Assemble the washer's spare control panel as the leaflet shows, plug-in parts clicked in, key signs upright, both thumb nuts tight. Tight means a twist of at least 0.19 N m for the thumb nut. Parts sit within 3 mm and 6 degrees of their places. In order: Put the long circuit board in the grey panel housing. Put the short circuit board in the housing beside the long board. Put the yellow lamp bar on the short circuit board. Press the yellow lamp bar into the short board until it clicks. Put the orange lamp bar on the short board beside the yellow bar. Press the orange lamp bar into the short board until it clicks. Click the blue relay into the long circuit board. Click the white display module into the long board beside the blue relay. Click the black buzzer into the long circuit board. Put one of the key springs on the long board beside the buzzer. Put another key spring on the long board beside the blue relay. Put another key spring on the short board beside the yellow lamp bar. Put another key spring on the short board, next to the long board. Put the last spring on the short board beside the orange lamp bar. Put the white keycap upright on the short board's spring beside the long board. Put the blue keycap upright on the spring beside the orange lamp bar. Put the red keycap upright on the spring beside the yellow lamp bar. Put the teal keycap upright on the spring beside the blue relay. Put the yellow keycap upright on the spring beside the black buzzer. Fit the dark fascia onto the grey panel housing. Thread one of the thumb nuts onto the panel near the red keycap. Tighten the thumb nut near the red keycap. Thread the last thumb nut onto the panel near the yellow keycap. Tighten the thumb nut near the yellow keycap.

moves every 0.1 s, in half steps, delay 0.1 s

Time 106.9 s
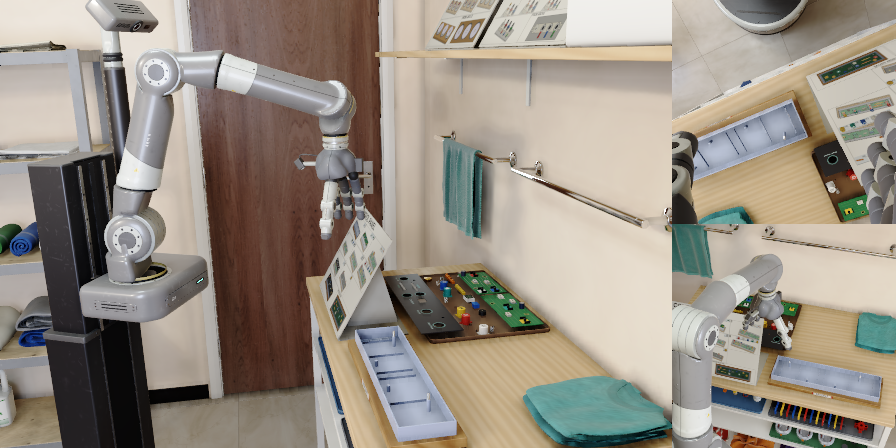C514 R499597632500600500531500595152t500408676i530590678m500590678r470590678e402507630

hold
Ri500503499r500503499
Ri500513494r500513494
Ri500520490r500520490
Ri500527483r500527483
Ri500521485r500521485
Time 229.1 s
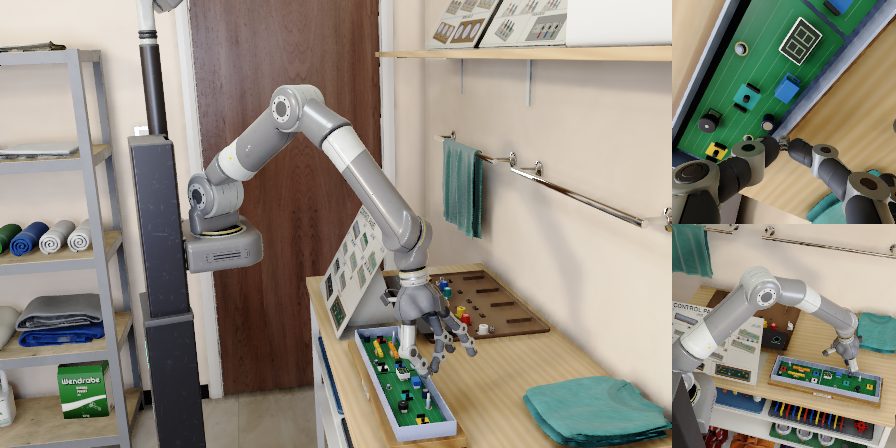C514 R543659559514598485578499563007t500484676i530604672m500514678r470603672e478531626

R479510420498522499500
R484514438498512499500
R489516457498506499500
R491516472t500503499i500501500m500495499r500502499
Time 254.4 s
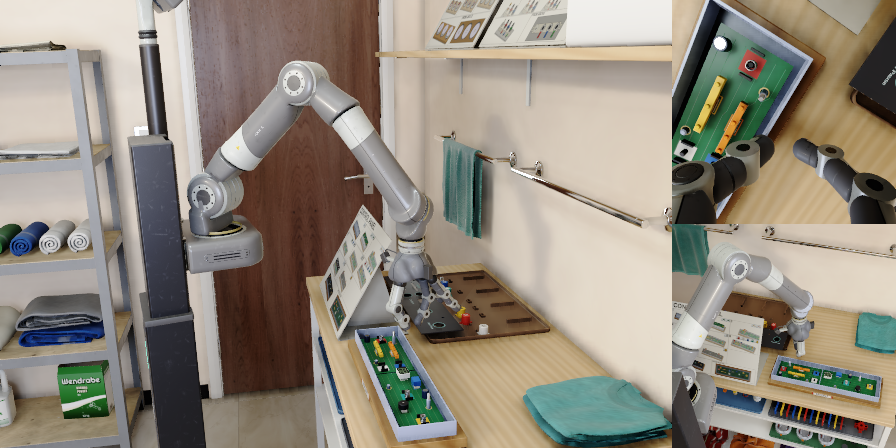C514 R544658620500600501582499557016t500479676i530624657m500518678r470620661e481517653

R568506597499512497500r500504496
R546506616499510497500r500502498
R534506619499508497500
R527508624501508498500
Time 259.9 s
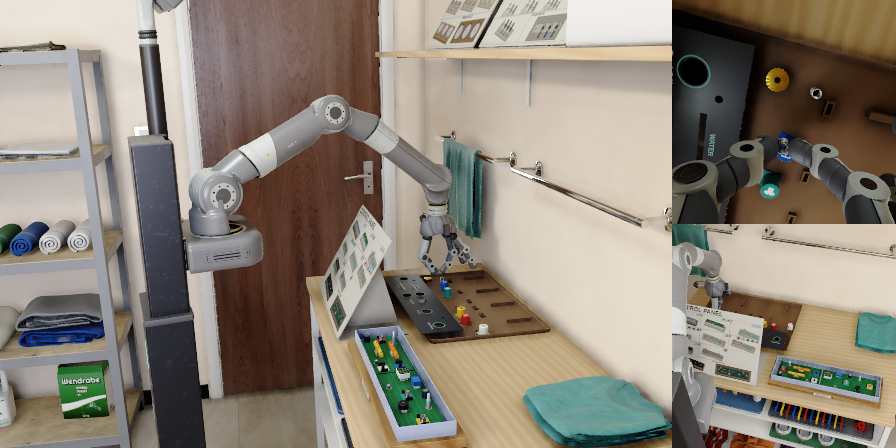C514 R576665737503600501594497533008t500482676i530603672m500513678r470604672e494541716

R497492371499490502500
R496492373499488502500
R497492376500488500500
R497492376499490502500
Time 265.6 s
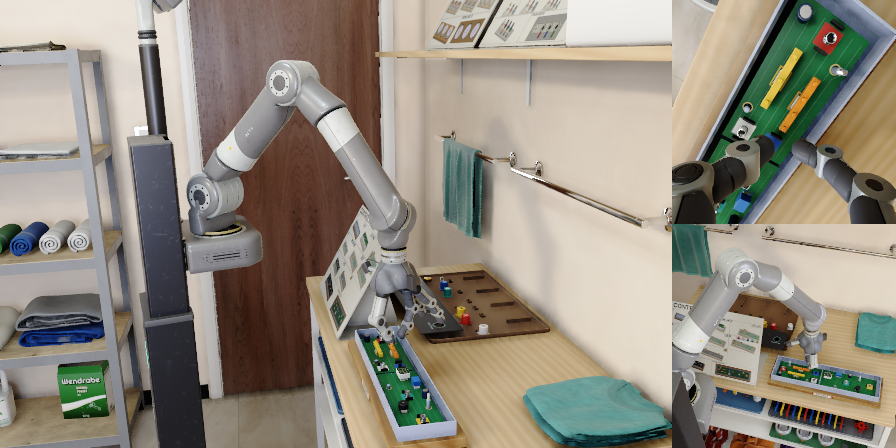C514 R532658604501600500582499557015t500479676i530619662m500518678r470619661e476517643

R579500593500550500500r500504497
R576500594500550500500i500502498
R574500598501550498500
R568502601501550498500
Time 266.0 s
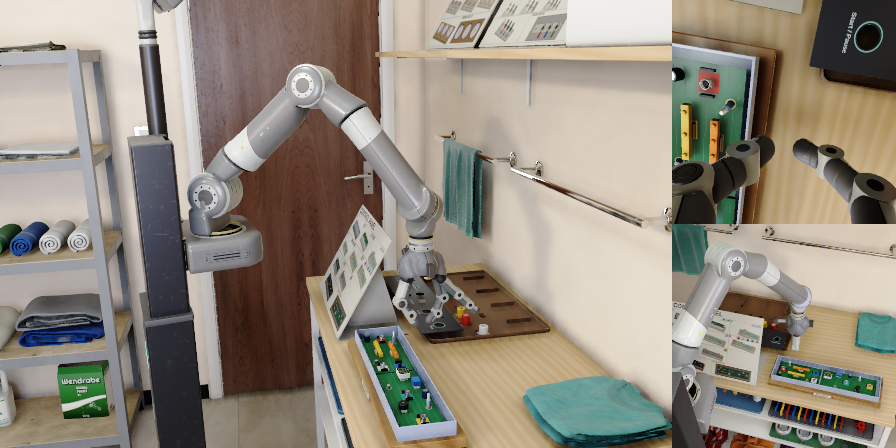C514 R550658625501600500598499521016t500479676i530624658m500518678r470625657e485520658

R560502604500550500500
R553504610500550500500
R544504615501550498500e517518587
R533506616501552498500e510516588
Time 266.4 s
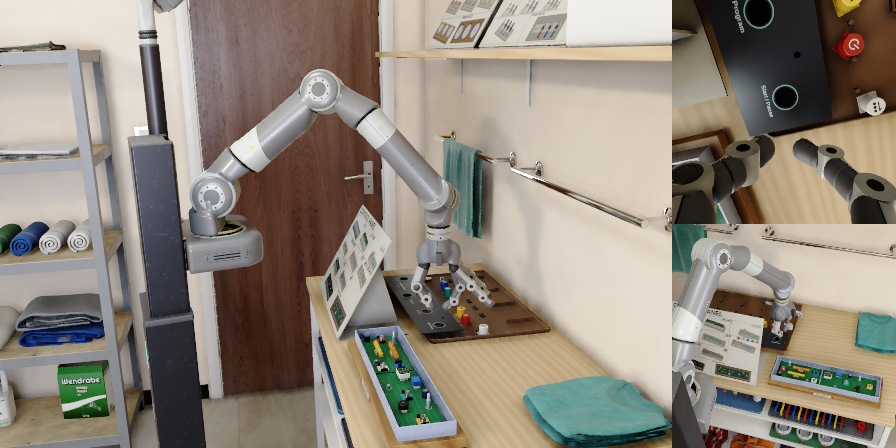C514 R563658649501600500598499481016t500479676i530624657m500518678r470625657e492524675

R528506618498550499500
R520508619500550500500
R517508622501550498500
R515508621501550498500
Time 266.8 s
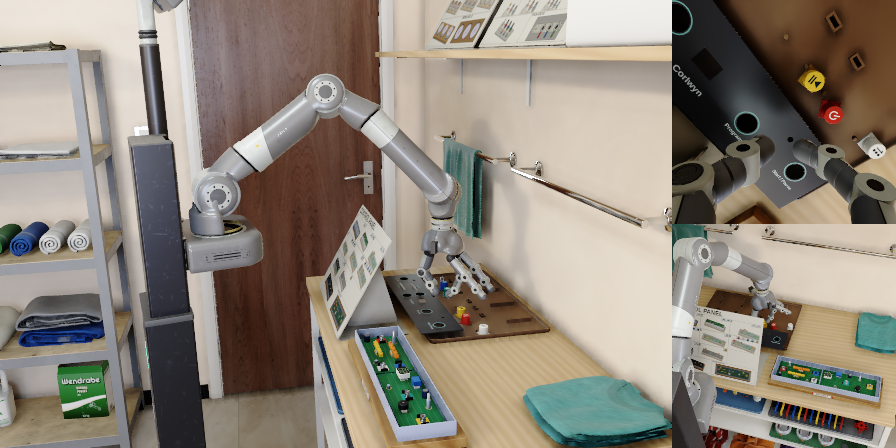C514 R568660676501600499583499444016t500479676i530624657m500518678r470625657e494528695

R516508619500548500500
R516508619500548500500
R517508622501550498500
R516508619500550500500
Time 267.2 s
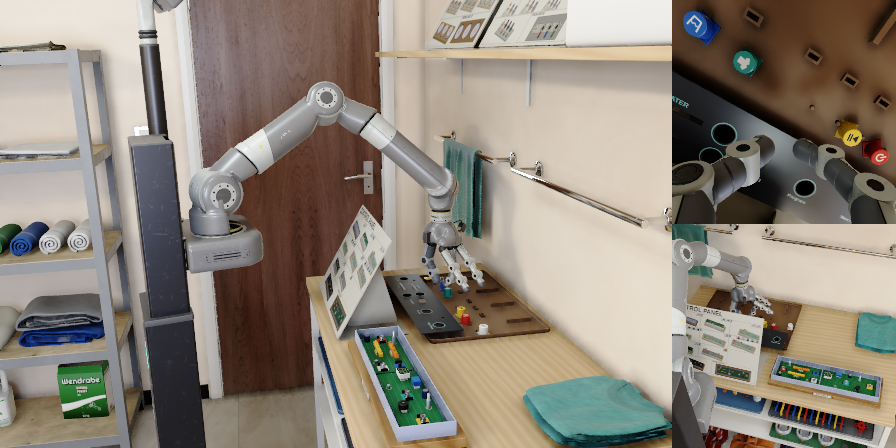C514 R572662703501600499556499417016t500479676i530624657m500518678r470625657e492534713

R516508619500548500500
R518508620501548498500
R516508615501546498500
R514510605500542500500
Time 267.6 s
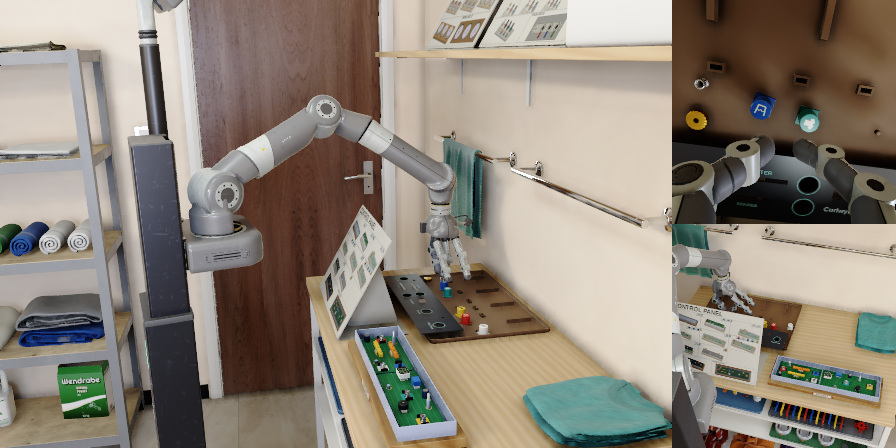C514 R576663730500600498520498402016t500479676i530624657m500518678r470625657e489545728

R516514591500534500500
R515516573501522498500
R512516551501512498500
R511516534
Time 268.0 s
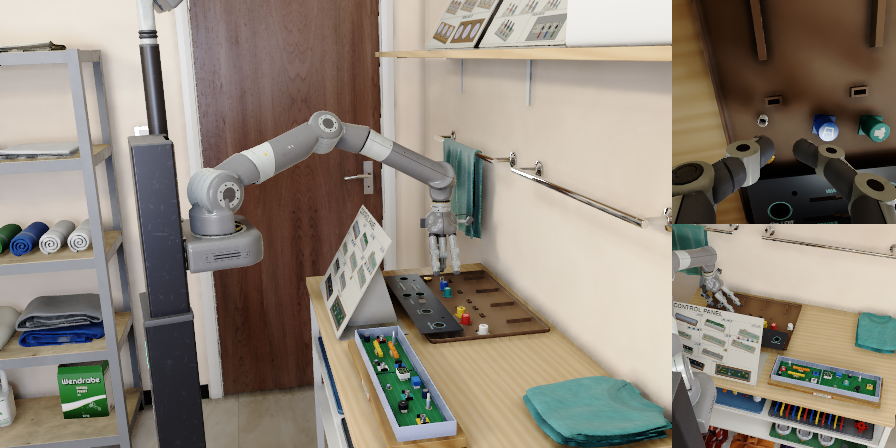C514 R579666749500600498497498400016t500479676i530624657m500518678r470625657e489557736

R508512521
R504508511
R502502505
R501502503
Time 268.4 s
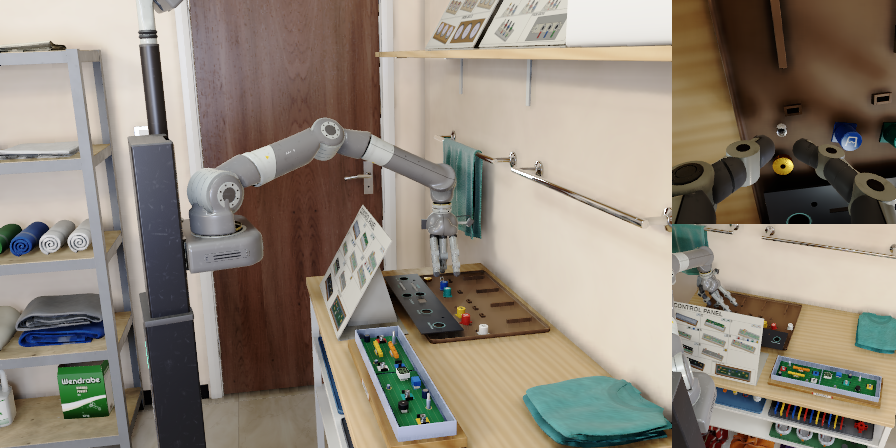C514 R580669753500600498497498400016t500479676i530624657m500518678r470625657e490562737

hold
hold
R500500500
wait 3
R500514500t500498500m500502500
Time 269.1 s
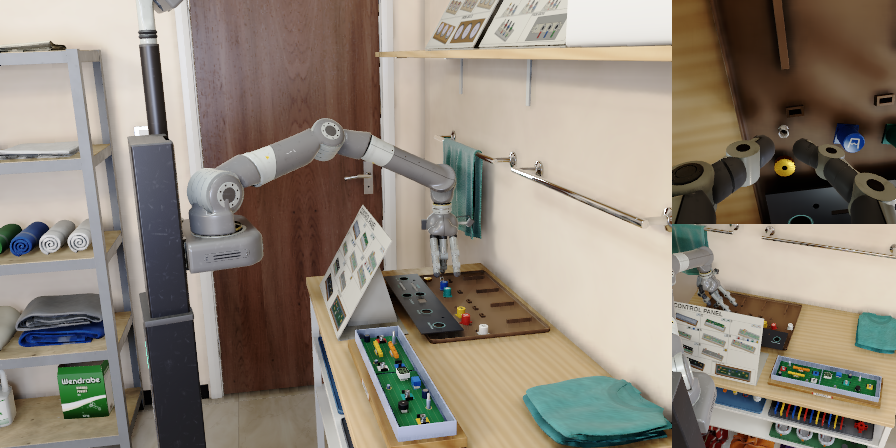C514 R580669753500600498497498400016t500479676i530624657m500518678r470625657e490563737

R501528498
R501532498
R502526501
R500520500
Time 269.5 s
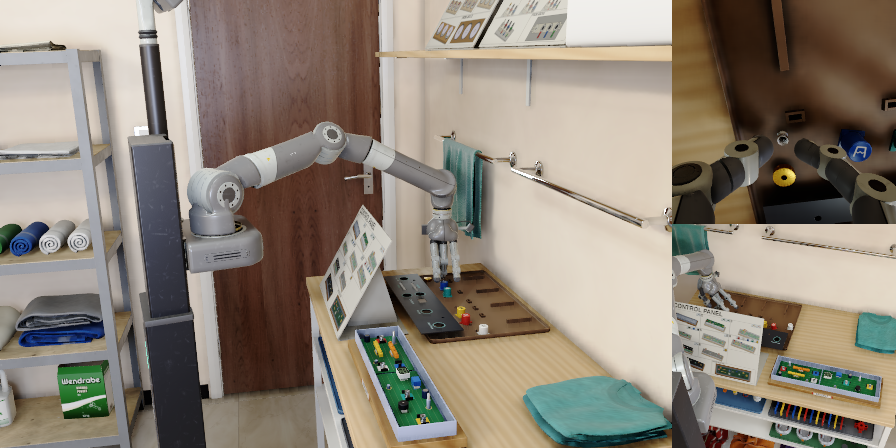C514 R580674753500600498497498400019t500478676i530624657m500520678r470625657e491566737

R500512500
R500504500
hold
hold
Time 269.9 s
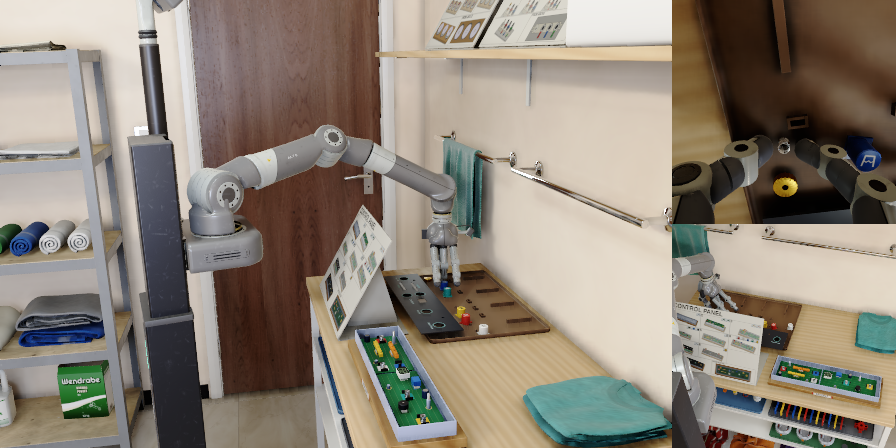C514 R580677753500600498497498400019t500478675i530624657m500520678r470625657e492567737

Rt500504500m500496500
hold
Rt500504500m500496500
Rt500504500m500496500
Rt500504500m500496500
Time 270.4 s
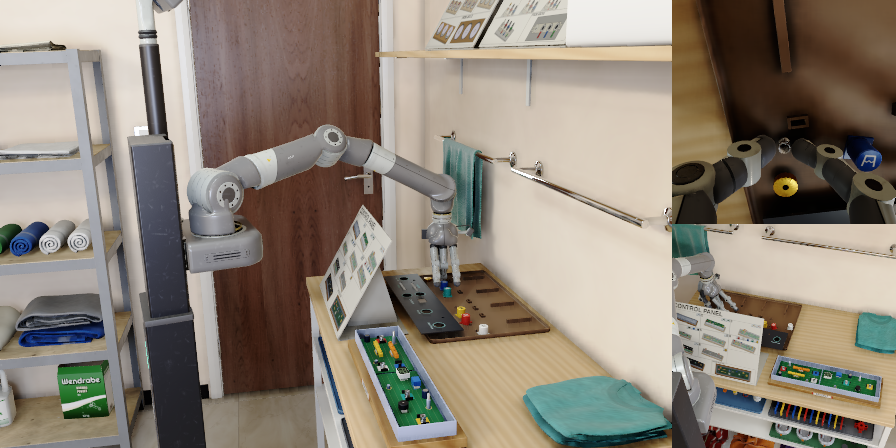C514 R580677753500600498497498400013t500481675i530624657m500517678r470625657e492567737

Rt500504500m500496500
Rt500501500m500498499
Rt500503498i500496504m500494497r500497503
Ri500493506r500493506
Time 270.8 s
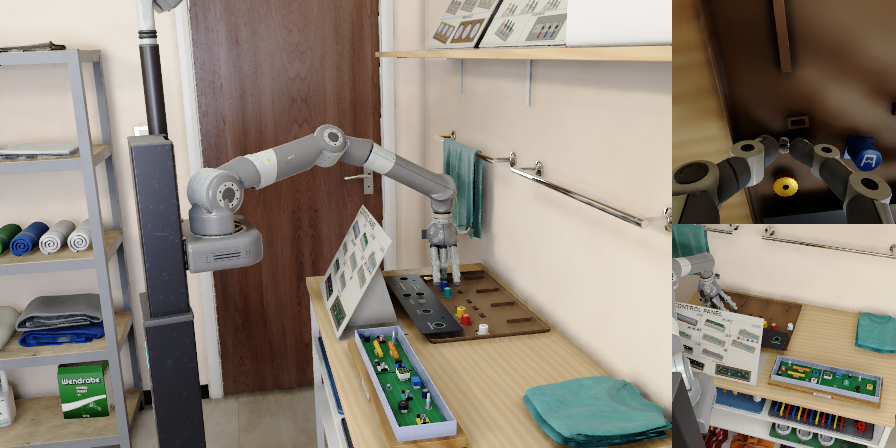C514 R580677753500600498497498400009t500483676i530624657m500515678r470625657e492567737

Rt500504499i500493506m500493498r500491507
Ri500492506m500494498r500492506
Ri500492506r500492506
Ri500492506r500492505
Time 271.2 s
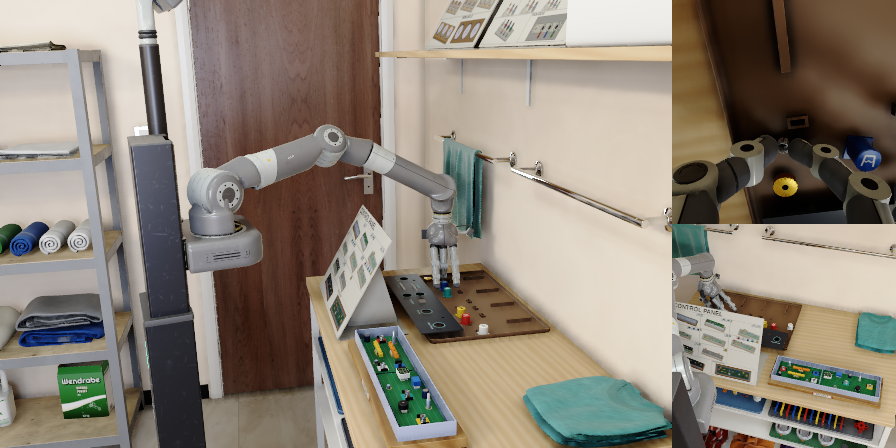C514 R580677753500600498497498400008t500483676i530615664m500514678r470615665e492567737

R500494500i500492505r500493505
R500478500
R498456490500502500500i500496502r500495503
R495438472500506500500t500505498i500496502r500498501
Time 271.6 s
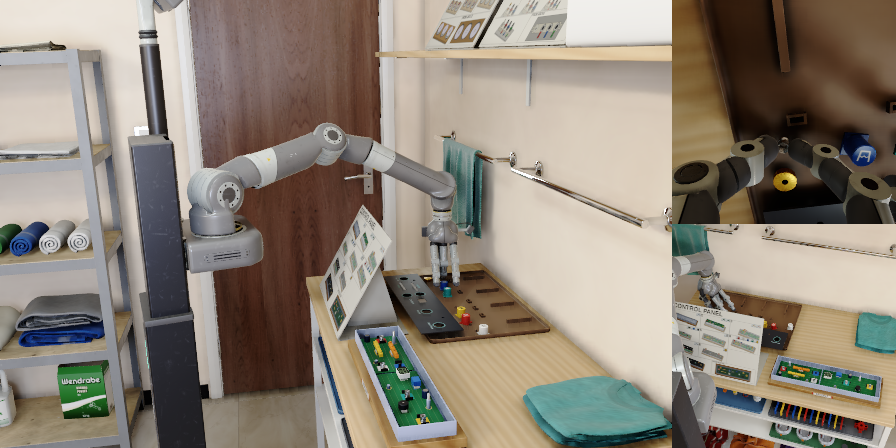C514 R580673753500600498497498400008t500483676i530606670m500514677r470607670e491566737

R492444439500514500500
R487470404500520500500r500499500e490446484
R482488380501526503500e497456479
R480492375501528503500r500498501
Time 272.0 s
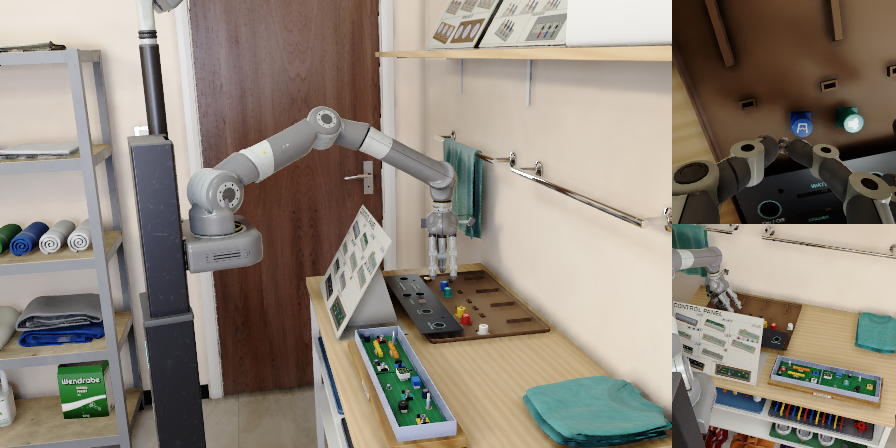C514 R578664737500600499484499401007t500483676i530603672m500514678r470604672e489554735

R482492375500526500500
R481494377498526499500
R482492375497526501500
R482492375499526502500
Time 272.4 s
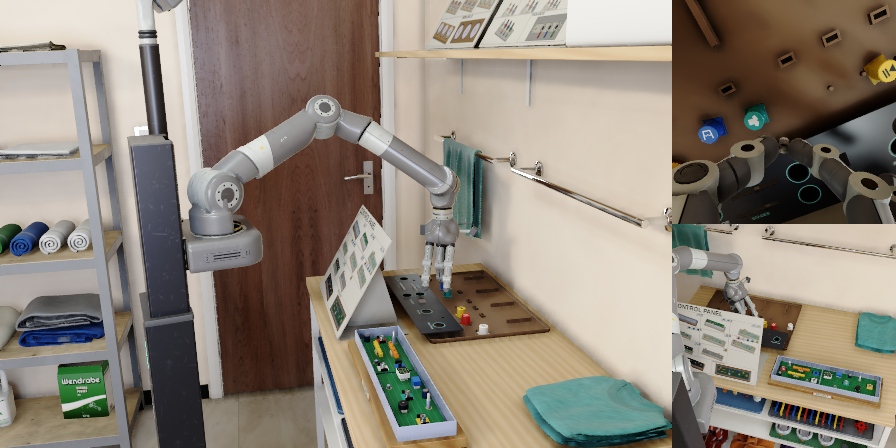C514 R574663709500600499464499407007t500483676i530603672m500514678r470603672e489545728

R480492375499526502500
R479494376499528502500
R479494378500528500500
R475492377498526499500
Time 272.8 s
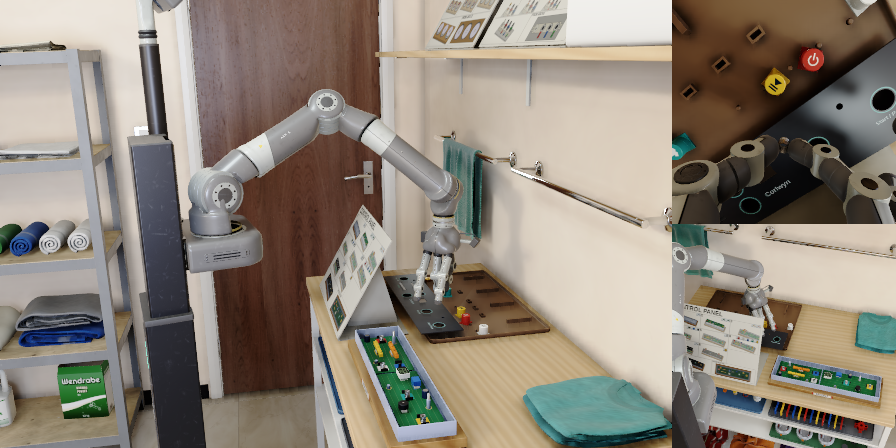C514 R569661681499600499445499416007t500483676i530603672m500514678r470603672e493541718

R472492377497526501500
R470494378500528500500
R467496379500528500500
R463494380500526500500
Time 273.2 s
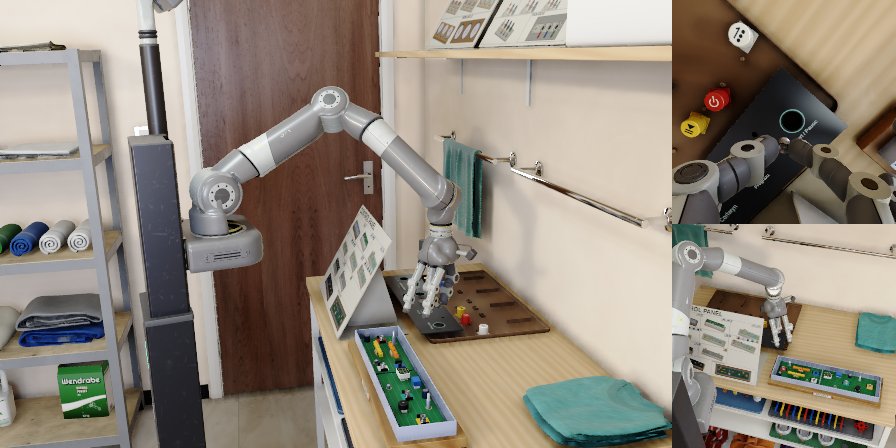C514 R563660653499600499429499430007t500483676i530603672m500514678r470603672e497538707

R456494383500526500500
R448496386500528500500
R440498389500528500500
R434498395498526499500
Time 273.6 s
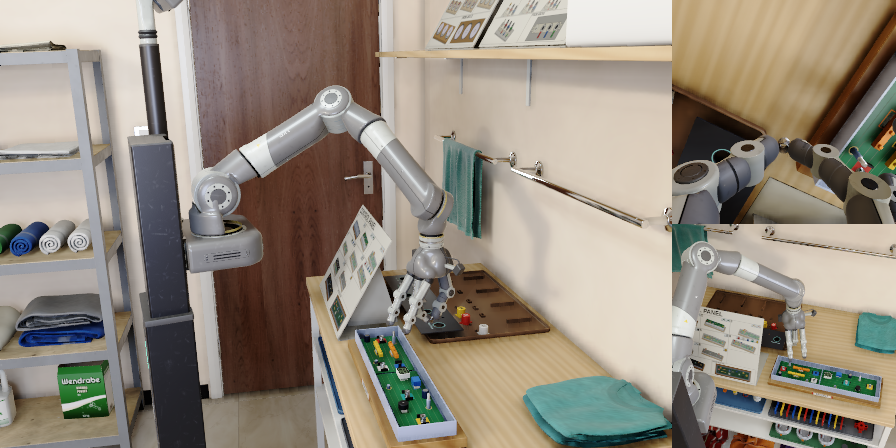C514 R552659627499600500416499446007t500483676i530603672m500514678r470603672e500537694

R429500400498526499500e505500454
R430502407499524502500
R441506418499520502500
R456510432500514500500
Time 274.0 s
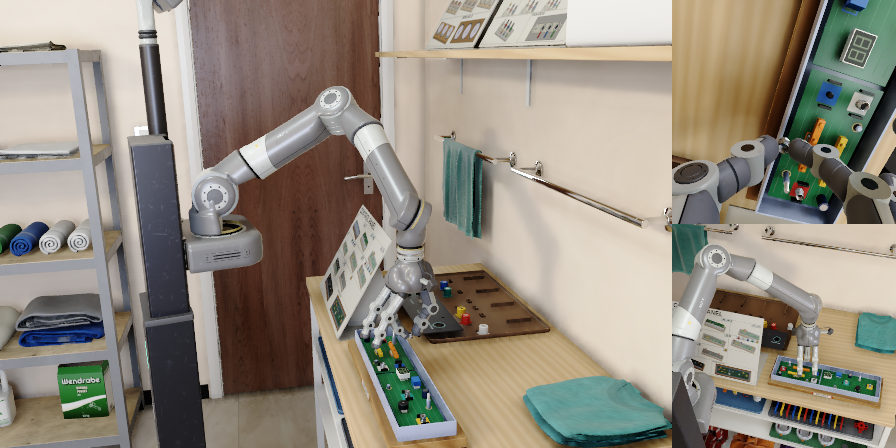C514 R537659606499600500407499464007t500483676i530603672m500514678r470603672e501537682

R469514447500508500500
R483516464
R493516477
R495510487
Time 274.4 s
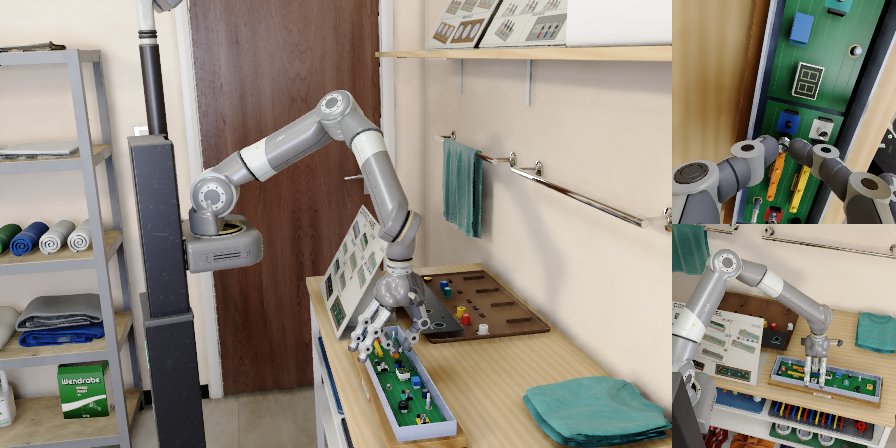C514 R531662595499600500405499468007t500483676i530603672m500514678r470603672e502539673

R497504492
hold
R500500500
R498500499
hold
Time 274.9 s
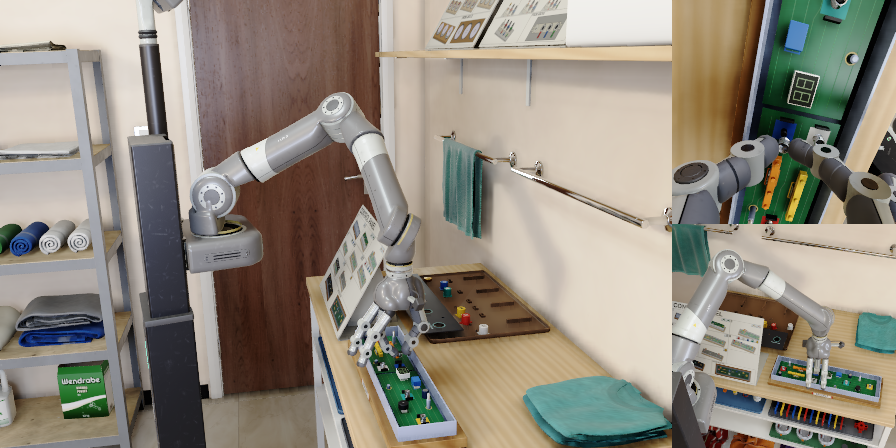C514 R531663594499600500405499468007t500483676i530603672m500514678r470603672e503540671

R500500500
hold
Rm500495499
hold
R500504500
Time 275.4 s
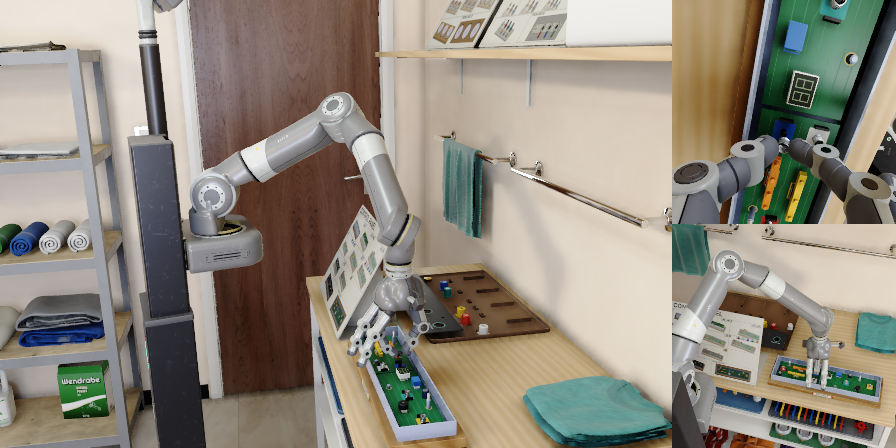C514 R531663593499600500405499468008t500483676i530603672m500514678r470603672e503540671

R500514500
R500520500
R500520500
R500516500
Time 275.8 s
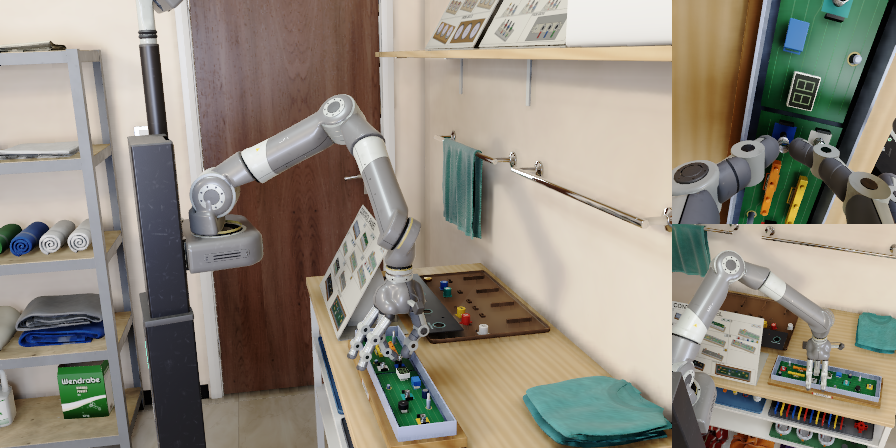C514 R531666593499600500405499468008t500483675i530603672m500515678r470603672e504542671

R500510500
R500504500
hold
hold
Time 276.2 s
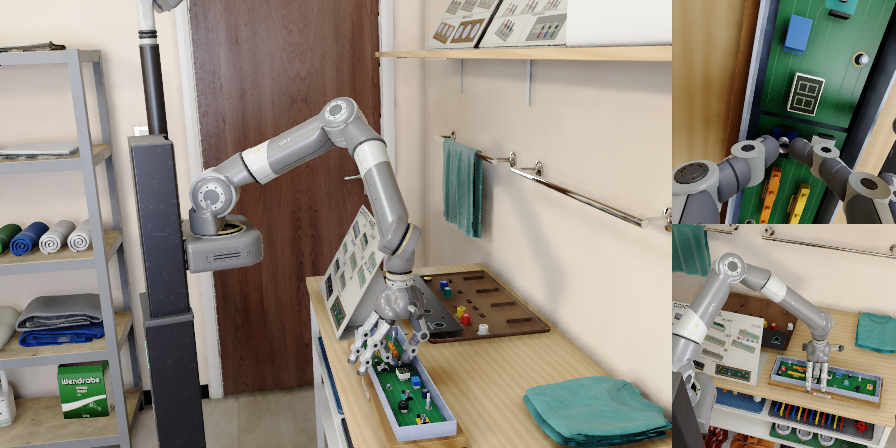C514 R531669593499600500405499468008t500484675i530603672m500515678r470603672e504543670

Rt500502499m500497499
Rt500499500m500499500
Rt500498500m500502500
Rt500497500m500503500
